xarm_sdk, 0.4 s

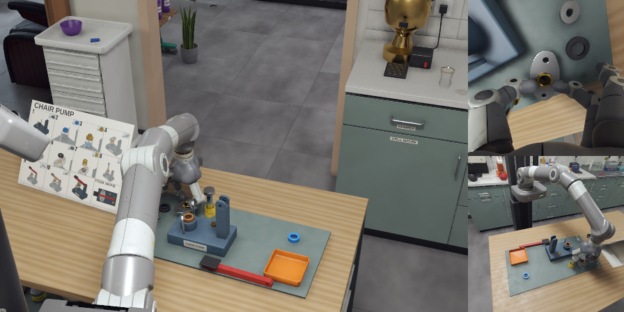R 807 33 43, 0 0 -100, 69 73 -1, 24, tips 0 -27 159, 30 95 176, 0 21 161, -30 94 176. Camera -760 -340 1285, 83 11 -55, 13 -99 -1
arm.set_servo_cartesian([806.5, 33.0, 43.5, -179.7, 0.0, 136.7])
arm.set_gripper_position(136)
arm.move_thumb(0.0, -26.6, 158.9)
arm.move_index(30.3, 94.7, 176.2)
arm.move_middle(0.0, 21.1, 161.0)
arm.move_ring(-30.3, 94.0, 175.9)

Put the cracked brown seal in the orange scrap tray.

arm.set_servo_cartesian([784.7, 27.9, 117.5, -179.9, 0.1, 141.8])
arm.set_gripper_position(266)
arm.move_thumb(0.0, -37.6, 158.9)
arm.move_index(30.3, 117.9, 161.9)
arm.move_middle(0.0, 33.7, 160.0)
arm.move_ring(-30.3, 119.1, 161.4)
